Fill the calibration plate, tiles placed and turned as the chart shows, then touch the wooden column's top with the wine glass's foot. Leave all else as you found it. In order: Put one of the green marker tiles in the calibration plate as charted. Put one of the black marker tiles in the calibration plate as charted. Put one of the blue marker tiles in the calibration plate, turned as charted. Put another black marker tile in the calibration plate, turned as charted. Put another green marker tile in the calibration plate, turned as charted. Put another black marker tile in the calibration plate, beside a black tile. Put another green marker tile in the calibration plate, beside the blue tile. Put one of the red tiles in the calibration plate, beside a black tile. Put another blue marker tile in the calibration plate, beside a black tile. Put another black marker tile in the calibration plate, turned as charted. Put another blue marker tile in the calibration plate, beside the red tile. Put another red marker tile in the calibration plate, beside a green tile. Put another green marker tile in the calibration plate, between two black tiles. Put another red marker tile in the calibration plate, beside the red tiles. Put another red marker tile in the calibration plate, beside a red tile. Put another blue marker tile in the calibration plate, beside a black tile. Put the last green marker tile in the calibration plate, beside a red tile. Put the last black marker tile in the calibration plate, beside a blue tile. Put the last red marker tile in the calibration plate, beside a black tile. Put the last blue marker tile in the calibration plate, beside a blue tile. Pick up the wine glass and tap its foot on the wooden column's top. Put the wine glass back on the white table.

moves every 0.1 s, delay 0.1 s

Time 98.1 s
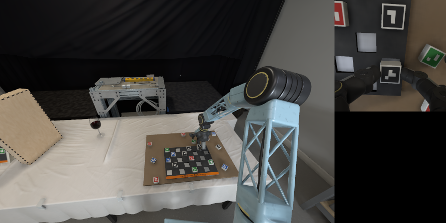C535 R569695408501600501492499600028t500473675i530595676m500525678r470595676e582538334 E505535

R500505501
R500503500
R500501500
hold
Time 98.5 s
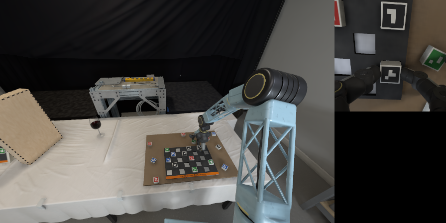C535 R569697408501600501492499600028t500474675i530595676m500525678r470595676e582539335 E505535

hold
Rt500508498m500486496
Rt500501500m500499500
Rt500499500m500501500
hold
Rt500499500
Rt500498500i500502499m500501500r500502499
Rt500497500m500502500
Rt500497500
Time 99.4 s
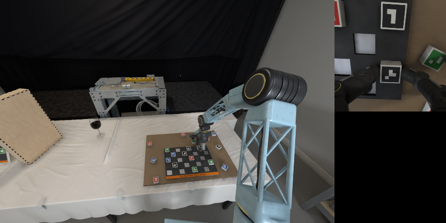C535 R569697408501600501492499600032t500472675i530595675m500527678r470596676e582539335 E505535

Rt500497500m500502500
Rm500501500
R500495500t500495501i500504498m500502500r500504498
R500486500t500494501i500513493m500502500r500515492
R505478505500494500500t500496501i500516491r500519488
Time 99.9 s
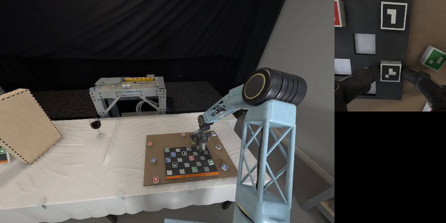C535 R569696408501600501492499600038t500468675i530599674m500530678r470599674e582538334 E505535

R515476514500485500500t500499500i500519488r500518488
R527482525500474500500i500515489r500514490
R536490533500465501500i500511492r500509493
R539496537499461501500i500506495r500505496
